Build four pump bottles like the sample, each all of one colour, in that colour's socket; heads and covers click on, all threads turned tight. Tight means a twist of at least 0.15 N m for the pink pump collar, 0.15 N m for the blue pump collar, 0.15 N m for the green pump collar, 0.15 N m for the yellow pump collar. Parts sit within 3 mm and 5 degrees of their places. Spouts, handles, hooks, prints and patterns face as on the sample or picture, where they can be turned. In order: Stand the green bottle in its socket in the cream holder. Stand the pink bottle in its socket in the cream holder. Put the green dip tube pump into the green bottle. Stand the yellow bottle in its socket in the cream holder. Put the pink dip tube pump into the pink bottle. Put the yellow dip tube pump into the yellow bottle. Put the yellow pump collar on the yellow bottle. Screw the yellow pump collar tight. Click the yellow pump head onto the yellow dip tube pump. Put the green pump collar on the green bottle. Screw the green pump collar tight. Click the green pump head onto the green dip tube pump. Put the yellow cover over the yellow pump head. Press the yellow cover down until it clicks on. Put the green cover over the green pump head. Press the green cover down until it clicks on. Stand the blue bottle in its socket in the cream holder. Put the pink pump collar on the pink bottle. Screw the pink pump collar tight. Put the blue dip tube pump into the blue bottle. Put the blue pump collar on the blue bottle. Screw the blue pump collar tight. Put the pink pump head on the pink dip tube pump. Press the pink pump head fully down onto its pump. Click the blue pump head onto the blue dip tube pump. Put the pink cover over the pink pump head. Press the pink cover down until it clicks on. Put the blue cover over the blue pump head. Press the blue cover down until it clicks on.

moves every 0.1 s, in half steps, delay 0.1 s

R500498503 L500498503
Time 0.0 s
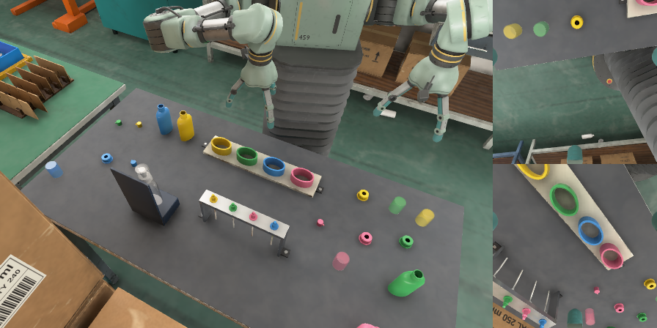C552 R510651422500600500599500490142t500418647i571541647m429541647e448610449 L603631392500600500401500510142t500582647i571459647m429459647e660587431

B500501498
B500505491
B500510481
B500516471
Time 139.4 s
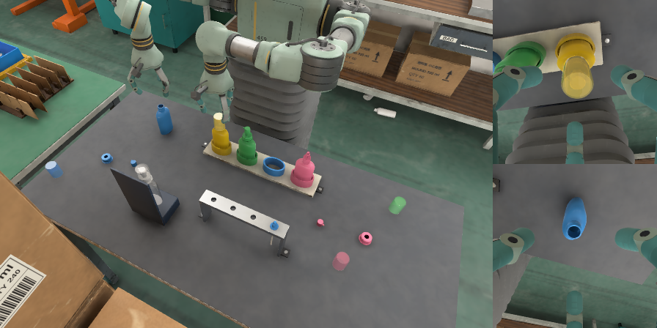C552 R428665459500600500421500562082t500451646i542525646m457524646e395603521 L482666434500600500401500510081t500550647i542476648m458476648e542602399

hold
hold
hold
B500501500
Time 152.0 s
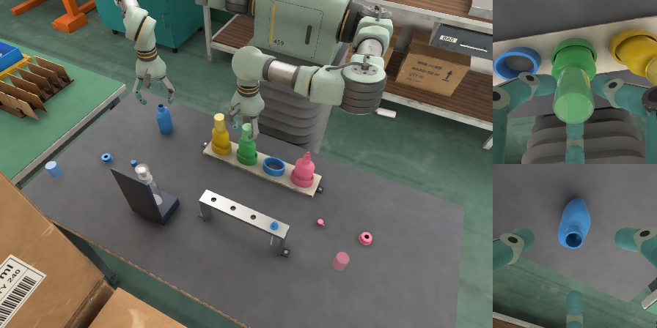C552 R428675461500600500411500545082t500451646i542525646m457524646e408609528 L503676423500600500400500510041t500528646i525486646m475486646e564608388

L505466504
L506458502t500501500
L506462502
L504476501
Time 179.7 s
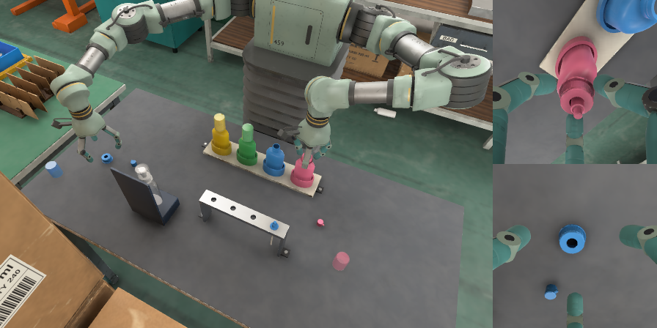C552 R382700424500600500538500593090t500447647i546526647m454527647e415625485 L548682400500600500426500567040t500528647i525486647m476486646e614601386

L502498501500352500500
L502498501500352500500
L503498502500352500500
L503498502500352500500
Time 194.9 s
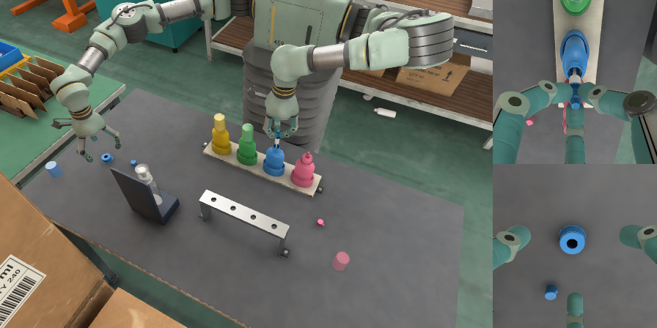C552 R382700424500600500538500593090t500447647i546526647m454527647e415624485 L526670412500600500492500600008t500512646i510495646m489494645e588581391

L503550502
L503536502
L502520501
hold
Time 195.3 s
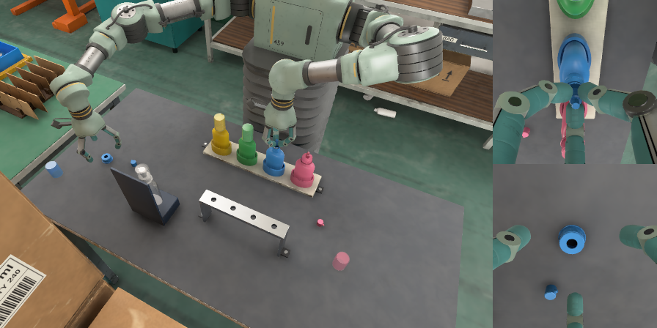C552 R382700424500600500538500593090t500447647i546526647m454527647e415624485 L526678412500600500492500600008t500512646i510495646m489494645e585588389

hold
Lt500495498i494504497
Li495504497
R504498501t500504500i496498500m503498500 Lt500497498i496503498m503503498
R506510502t500512500i490494500m510494500 L504500501t500499499i499501499m501501499
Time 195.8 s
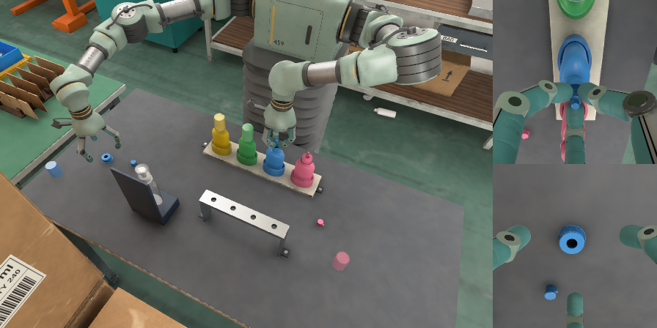C552 R382700424500600500538500593090t500447647i546526647m454527647e415624485 L526679412499600500492500600008t500512646i510495645m489494645e585588388

R507524500i490494500 Lt500501500i501499500m499500500
R507540500t500512500i490494500m510494500 Lt500502500i502499500m498499500
R508548499t500512500i489494500m511494500 Lt500503500i503498500m497498500
R508546499t500513500i489494500m511494500 L502496501t500504500i504498500m496498500
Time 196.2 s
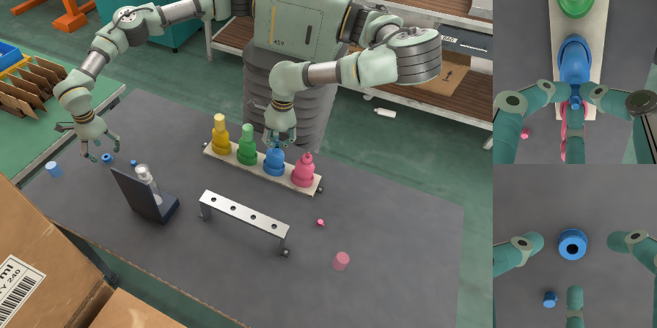C552 R382705424500600500538499593063t500461647i535520647m465520647e415626484 L526679412499600500492500600012t500514646i512494646m487493645e585589388

R507534500t500513500i489494500m511493500 L502490501t500512501i511493501m489493501
R504518501i489494500m511493500 L502480501t500520501i517490501m483489501
R503506502t500506500i495497500m505497500 L503466500500496500500t500525500i522487501m478487501
R505502504t500504500i495497500m505498500 L504448495500482500500t500520500i519489501m482490501
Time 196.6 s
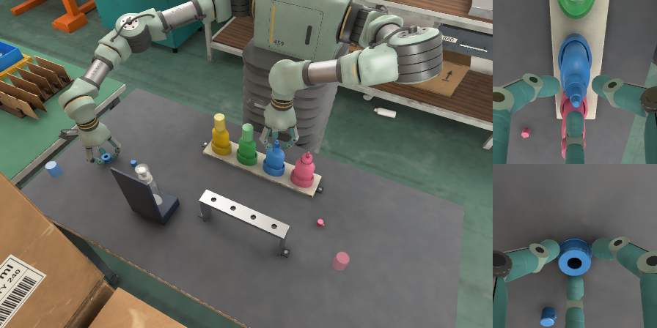C552 R383711423500600501538499593033t500476647i522513647m478512647e416631483 L526678412499600500492500600043t500531647i525486647m474485646e585588389

R505500504t500505498i495497498m506497498 L506436485500462500500i512493500m489494500
Rt500501500i498499500m502499500 L510446463500436500500t500505500
R503494502499498502500m501499500 L512466439500416500500e530490502
R504484501 L515492422500394500500e528508496
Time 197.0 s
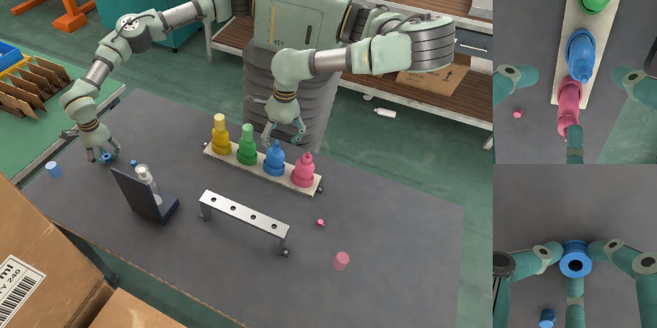C552 R383711424500600500538500593028t500478647i519511647m481511647e416631483 L526668408500600500467500594076t500547647i540477647m460477647e589583390

R507470500500494500500m501499499 L513512413500380500500e523522489
R524450500500480500500t500501499i498499499m502499499 L517524416500372500500e521532485
R546432499500464500500 L520530421500370500500
R581420497500440500500m502499499e483452530 L527530426500370500500
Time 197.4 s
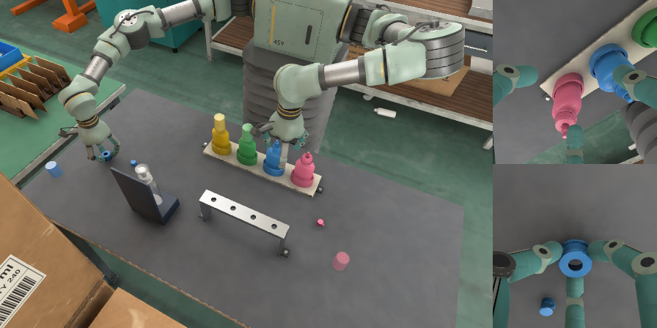C552 R384706423500600500531500595028t500478647i519511647m481511647e416629484 L528670393500600501413499550077t500547647i540477647m460477647e594585389

R610420496500422500500i498499499 L532530432500370500500
R632426495500406500500 L537530435500370500500
R642432492500398500500 L543530440498368499500
R646440493503390500500 L548530444498368499500
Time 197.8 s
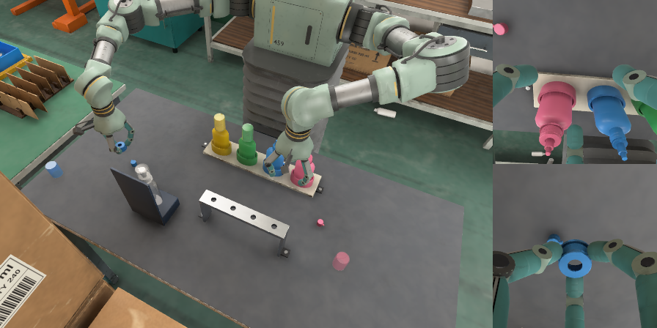C552 R403694422499600499485500599028t500478647i519511647m481511647e412620491 L533676381500600501403500474077t500547647i540477647m460477647e599592387

R647446491503384500500t500502499i498499499m503499499 L552530449498368499500
R645450491501380498500 L559530454500370500500e542530496
R642452492501378498500t500502500 L565530458500370500500e546530499
R639452492501378498500 L568532461500370500500e549530501
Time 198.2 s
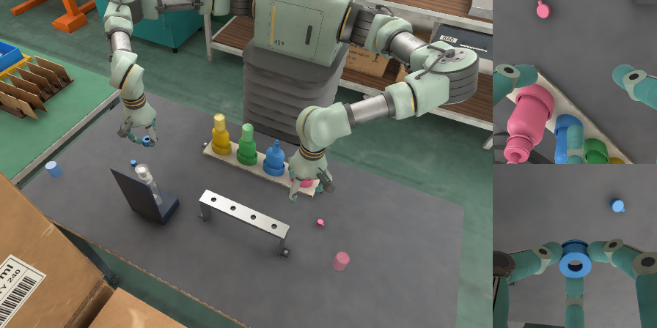C552 R428685420499600500425499566027t500479646i519511647m481511647e413612489 L542682371500600501450500413077t500547647i540477647m460477647e606597386

R636452493501378498500i497499500 L569538463500368500500
R634454493501378498500 L567546465498372499500
R634454493501378498500 L562556469498378499500
R634454493501378498500i497498499 L549560474498396499500
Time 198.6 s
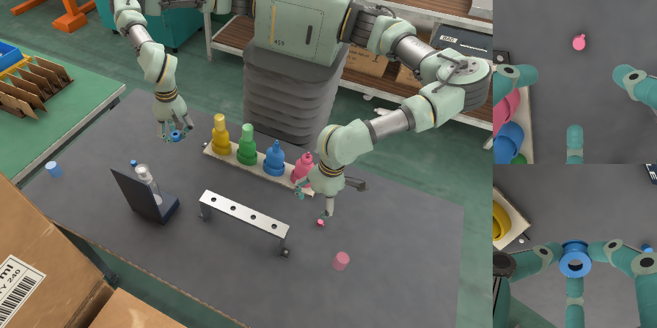C552 R451677418499600500400499498027t500479647i519511647m481511647e418604481 L554689365500600501525501403077t500547647i540477647m460477647e616603386

R634454493500378500500 L535560483500414500500
R635454492500378500500i497498498m504498498 L520548492500440500500
R636454493500378500500m504498499 L508534499500460500500
R641452493501378498500 L503518502500480500500
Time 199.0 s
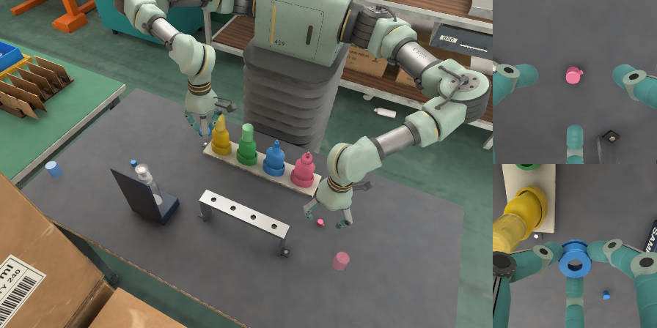C552 R478668416499600500434499425027t500479647i519511647m481511647e431595466 L560700361500600501570501428077t500547647i540477647m460477647e620612386

R644452493501380498500t500502499
R645454494501384498500
R646458493501390498500
R641468493501400498500i496498499m504498498
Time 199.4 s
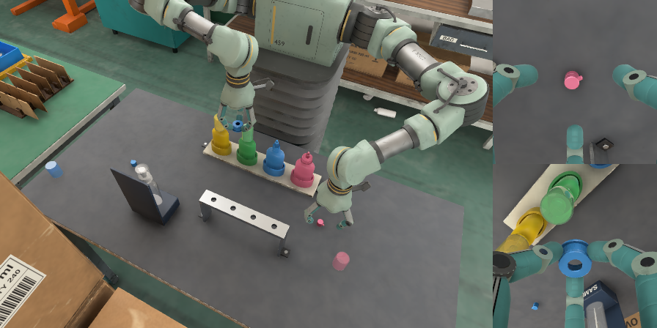C552 R500661414499600500490500400027t500479647i519511647m481511647e442589457 L560701361500600501572501431077t500547647i540477647m460477647e620613386

R632480495501414498500
R608500497500432500500t500502499
R583518498498448499500
R550528499498466499500
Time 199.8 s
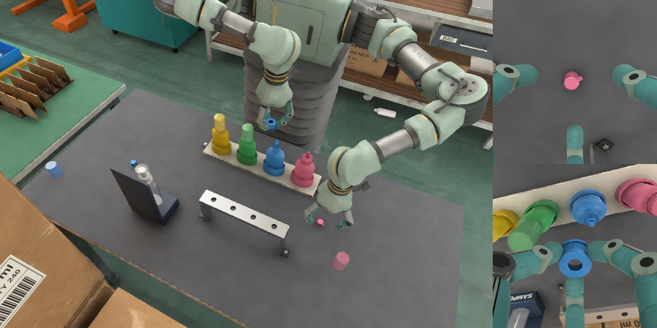C552 R522659413499600501539501408027t500479647i519511647m482511647e460585446 L560701361500600501572501431077t500547647i540477647m460477647e620613386

R523526502498478499500
R506516502i496499498
Rt500502499
hold
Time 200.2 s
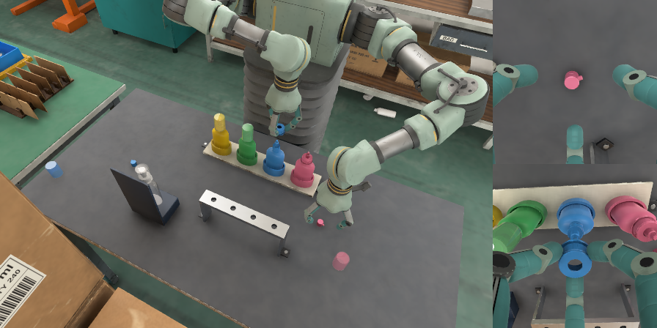C552 R526663412499600500551500414027t500479647i519511647m481511647e465588443 L560701361500600501572501431077t500547647i540477647m460477647e620613386

hold
hold
hold
R496498505 L498496503
L496496505
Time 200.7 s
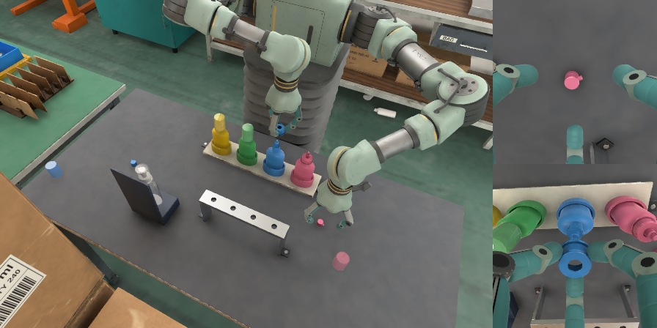C552 R527664412499600500551500414027t500479646i519511646m481511647e465588443 L560701361500600501572501431077t500547647i540477647m460477647e620613386

R495498504
Ri496498499
R498498503
hold
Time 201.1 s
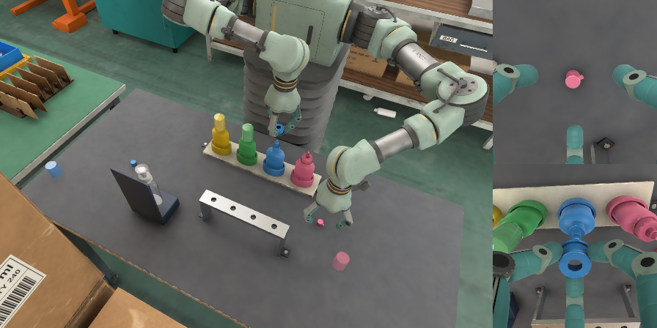C552 R526664412499600500551500414027t500479646i519511647m481511647e465588443 L560701361500600501572501431077t500547647i540477647m460477647e620613386

hold
R499506504m504499499
R500518503
R500540500
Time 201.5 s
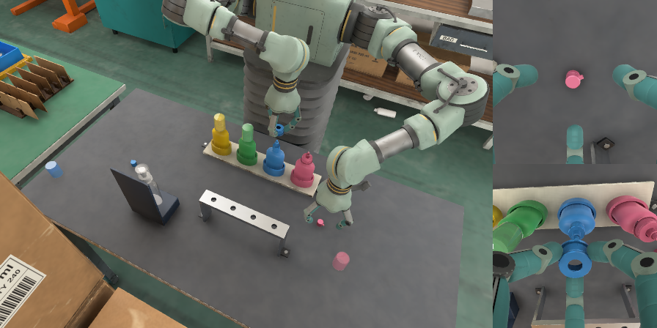C552 R526664412499600500551500414027t500479646i519511647m481511647e465588443 L560701361500600501572501431077t500547647i540477647m460477647e620613386

R500558497t500503500
R500568497
R498564499
R499552502
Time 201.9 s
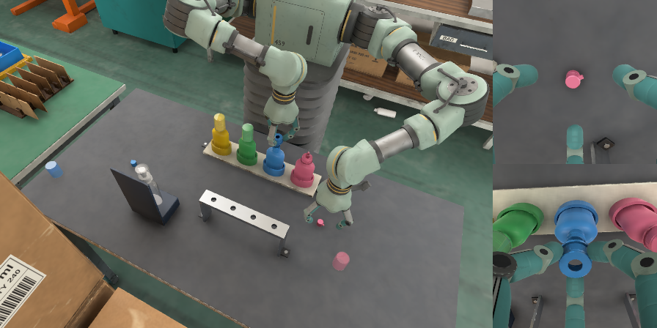C552 R526674412499600500551500414027t500479647i519511647m481511647e465594441 L560701361500600501572501431077t500547647i540477647m460477647e620613386

R499536502500504500500t500502499m505498498
R500520503500528500500i495498498
R500508503500560500500
R499502504500598500500
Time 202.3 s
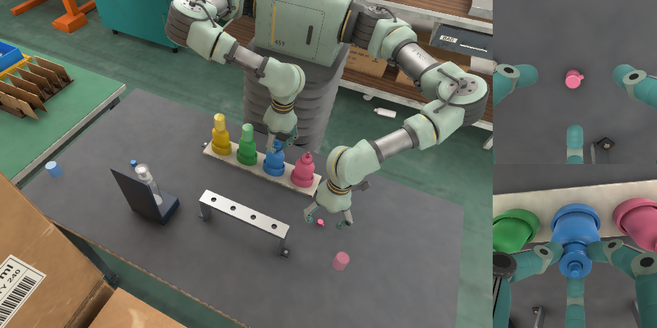C552 R526680411499600500544500410026t500479647i518510646m482511647e466599439 L560701361500600501572501431077t500547647i540477647m460477647e620613386

R499502504500626500500t500502499e490530497
R498502503500644500500 L499498502
R498502503498650499500
R498502503500652500500t500502499m504497499
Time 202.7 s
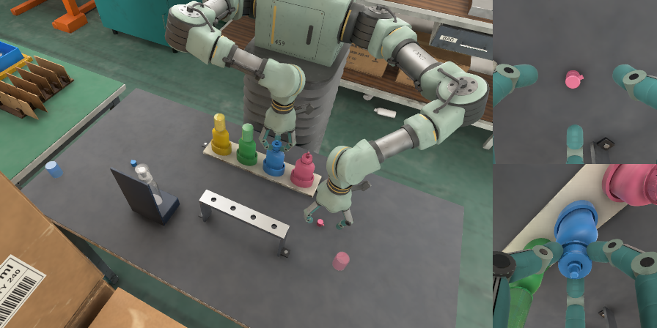C552 R526681411500600500462500408026t500479647i519510646m482511646e464604439 L560701361500600501572501431077t500547647i540477647m460477647e620613386

R499502504500652500500i495499499
R499500504500652500500e495538496
R499500504499652502500
R498502503499652502500m504497498
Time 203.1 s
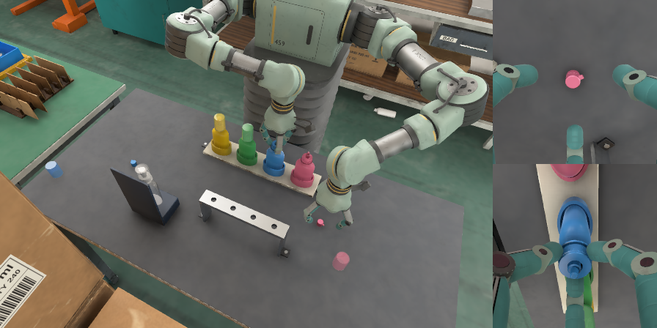C552 R526681411500600500408500462026t500479646i518510647m482511647e463607439 L560701361500600501572501431077t500547647i540477647m460477647e620613386

R498502503500652500500
R498502503500652500500e497546498
R498500503500650500500
R498500503500650500500
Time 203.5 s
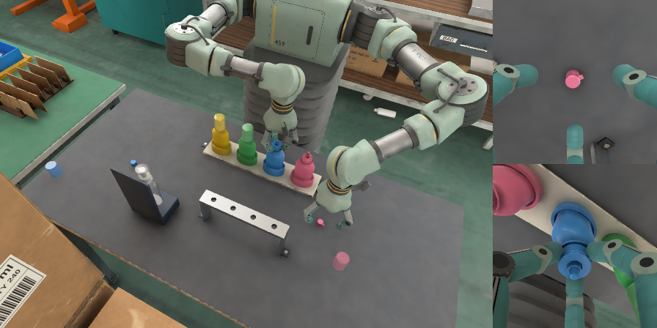C552 R526681411500600500413500548026t500479646i518510647m482510646e462613438 L560701361500600501572501431077t500547647i540477647m460477647e620613386

R498500503499652502500
R499502504499652502500i496499499e500550500 Le494502498
R499502504499652502500
R499502504498650499500
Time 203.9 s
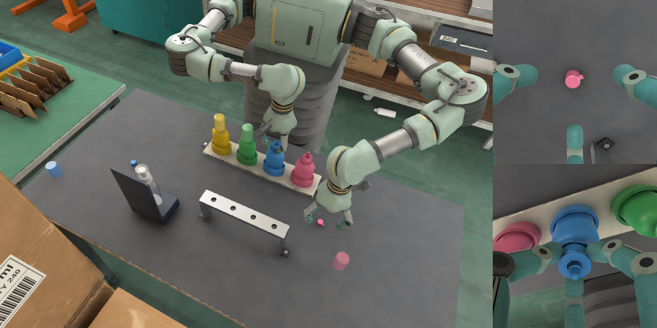C552 R526681411499600500483500599026t500479646i518510647m481510646e462620438 L560701361500600501572501431077t500547647i540477647m460477647e620613386

R498500503500652500500m504498499
R498500503500652500500i496500499
R498500503500652500500t500503499e510556503
R499502504499652502500
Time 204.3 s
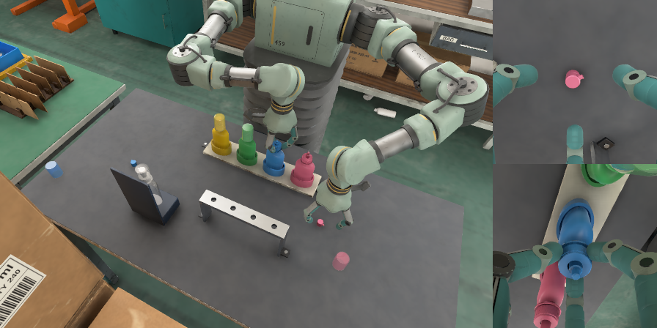C552 R526681411500600500566500575026t500479646i518511647m481511647e462628439 L560701361500600501572501431077t500547647i540477647m460477647e620613386

R499500504500650500500
R499500504500650500500i496499499
R499500504500648500500
R499500504499632502500e510528503
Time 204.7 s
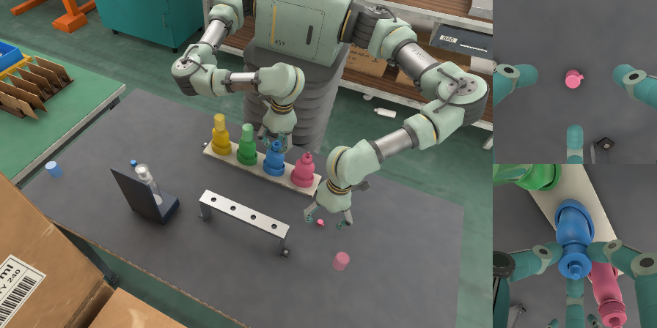C552 R526681411500600500600500495026t500479646i518511647m481511647e464637439 L560701361500600501572501431077t500547647i540477647m460477647e620613386

R499500504500606500500e504510501
R499500504500566500500t500502500
R498500503500534500500m505497499
hold
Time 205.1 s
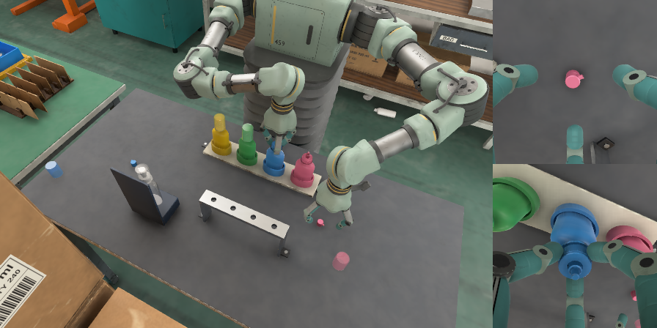C552 R526681411500600500581500442027t500479647i518511647m481511647e465640439 L560701361500600501572501431077t500547647i540477647m460477647e619613386

hold
hold
R499500504500476500500t500499499i499500498m501499498e494480498
R499500504500448500500t500494499i504503498m497502498
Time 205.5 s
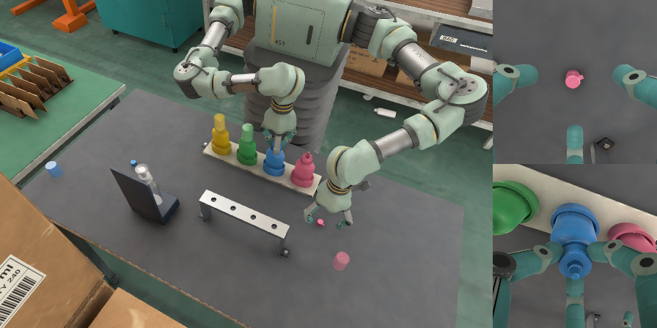C552 R526681411500600500580500440026t500479647i518511647m482511647e465640439 L560701361500600501572501431077t500547647i540477647m460477647e620613386

R498498503500408500500t500493499i505503499m496503499
R498496503500380500500i505503500m495503500
R499494502500360500500t500498501i504502501m496502501
R500496503502354501500
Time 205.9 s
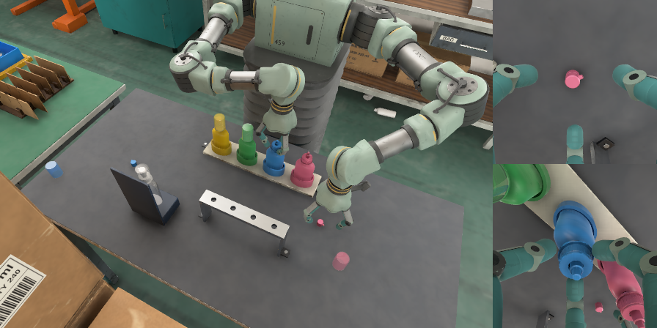C552 R526681411500600500600500491038t500472646i523514645m477513646e463634439 L560701361500600501572501431077t500547647i540477647m460477647e619613386

R500496503503352500500i501500501
R500496503501350498500
R499496504501350498500
R498498503500350500500
